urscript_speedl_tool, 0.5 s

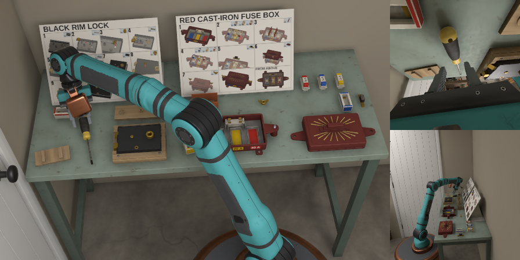R -453 1458 1202, 12 87 -47, 97 0 26, 44. Camera 1521, -3 78 62, 100 4 0

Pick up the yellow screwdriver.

speedl(in_tool([0.043, 0.003, 0.062, -0.02, 0.00, -0.03]), a=5)
rq_move(154)
